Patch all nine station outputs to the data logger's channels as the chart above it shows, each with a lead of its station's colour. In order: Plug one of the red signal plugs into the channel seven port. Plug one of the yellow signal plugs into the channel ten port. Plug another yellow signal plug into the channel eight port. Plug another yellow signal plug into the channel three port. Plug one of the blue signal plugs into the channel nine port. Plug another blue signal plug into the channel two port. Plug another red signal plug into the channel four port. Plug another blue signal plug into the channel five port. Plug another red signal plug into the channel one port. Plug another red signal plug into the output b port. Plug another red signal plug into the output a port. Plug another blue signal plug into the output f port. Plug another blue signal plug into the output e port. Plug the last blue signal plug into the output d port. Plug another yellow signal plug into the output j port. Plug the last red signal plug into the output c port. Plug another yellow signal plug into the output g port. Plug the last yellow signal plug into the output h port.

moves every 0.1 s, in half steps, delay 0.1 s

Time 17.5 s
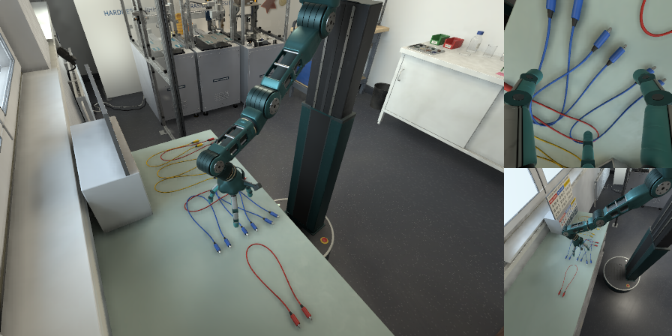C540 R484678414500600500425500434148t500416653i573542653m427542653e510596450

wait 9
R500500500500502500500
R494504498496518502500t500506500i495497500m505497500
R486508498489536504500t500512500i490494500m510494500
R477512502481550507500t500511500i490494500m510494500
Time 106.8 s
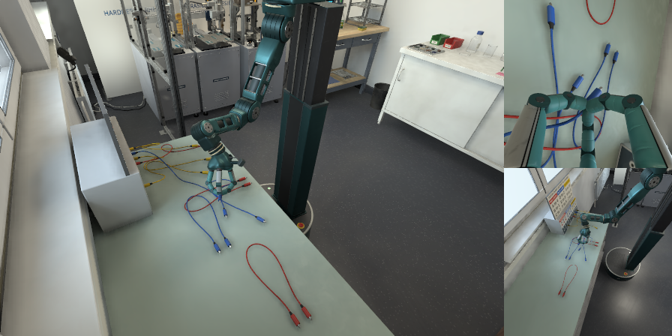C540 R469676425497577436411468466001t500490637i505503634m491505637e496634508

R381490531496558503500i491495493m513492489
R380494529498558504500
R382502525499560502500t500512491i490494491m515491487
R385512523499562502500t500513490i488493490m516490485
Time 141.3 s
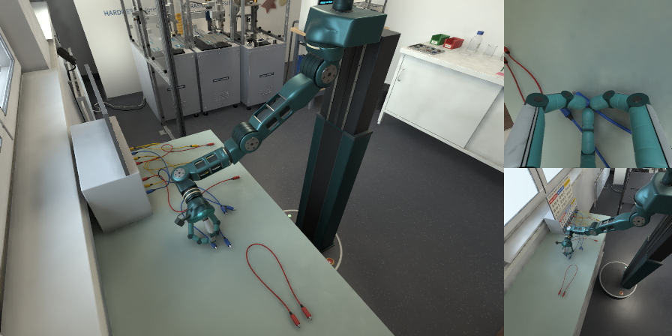C540 R468692384532581451456559568008t500488637i511506637m489506636e496632451

R502492501i496498496
R500486504t500504498i495497496m505497497
R499482506m505497497
R497478505t500503499i494497496m506497496
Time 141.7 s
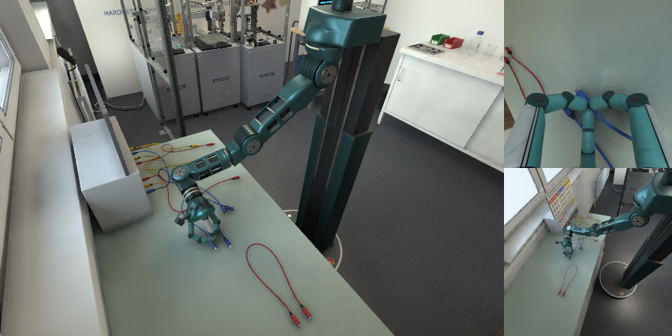C540 R468690384532581451456559568006t500490635i510506636m490506636e498635452

R496478503t500503498i493496495m506496495
R497486501t500503498i493496495m507496495
Rt500503499i492495495m508496495
Rt500503499i491495494m508495494
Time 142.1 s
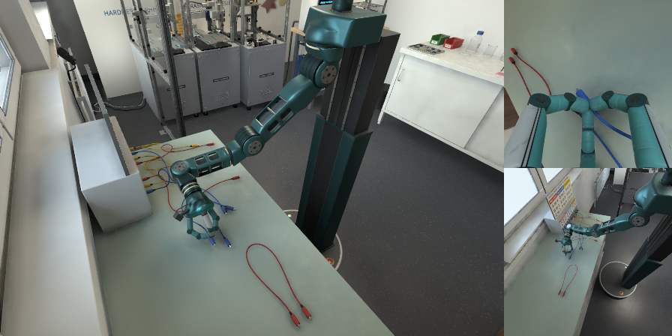C540 R467686385532581451456559568003t500492633i509505636m490506636e499636453

Rm509495493
R499498502500502500500t500504498i489494492m510494492
R493492510498512499500m511494492
R485482524495524497500t500505497i488493491m512493491
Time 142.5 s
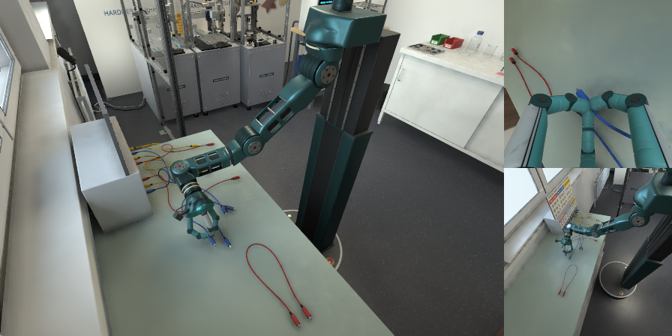C540 R467686385532581450456559568002t500494633i509505636m490506636e499636454

R464472554494538499500i487493490
R446466582493548501500t500506497i486492489m513492489
R440466599494552503500t500506496i486492488m514492488
R435470604494552503500i485491488m515491488
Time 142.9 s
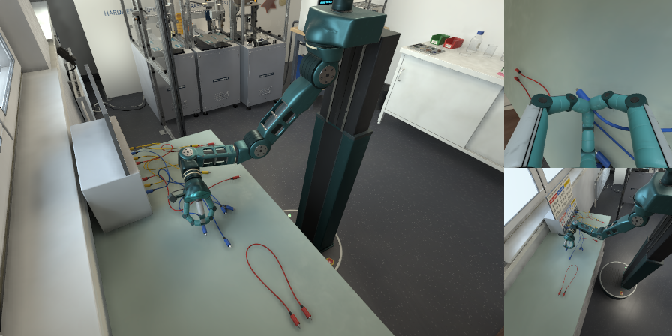C540 R459680396517578440476562575002t500494633i509505637m490506637e507648465

R434476605495550502500t500507496i484491487m515491487
R433480603496548503500t500508495i484491486m516491486
R432486604496548503500i483490485m517490485
R431490606496550503500t500509494i482490484m518490484
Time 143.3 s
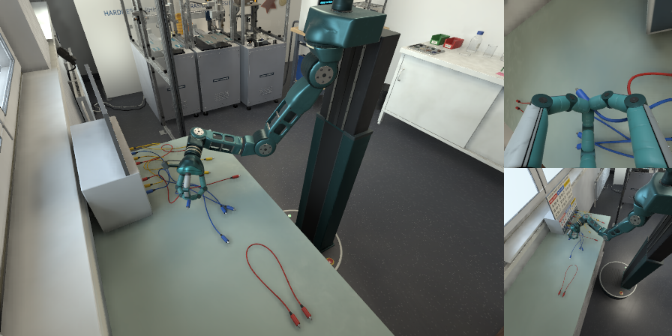C540 R444675419491576435505565576001t500494634i509505637m490505637e514654477

R429492603496550503500
R427498602496550503500
R423504597495550502500
R417512591495550502500
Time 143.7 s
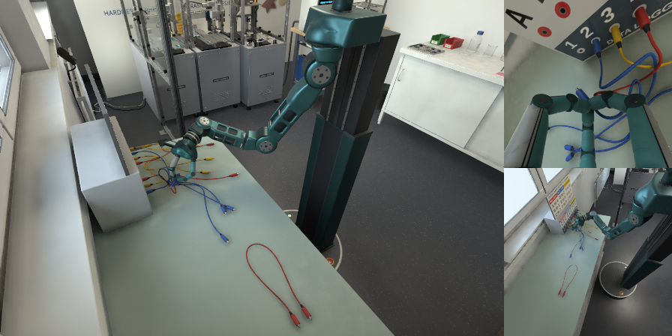C540 R427673442467573441531568567001t500495634i509505637m491505637e517655484

R411518577496550503500
R410524561496550503500
R422528540497546501500
R439530517498538499500
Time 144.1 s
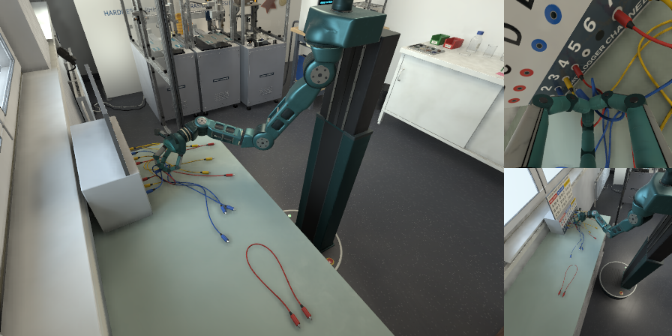C540 R408676460446571454552571547001t500495634i509505637m491505637e513653487

R457524500498526499500
R476516494500516500500
R489506494
hold
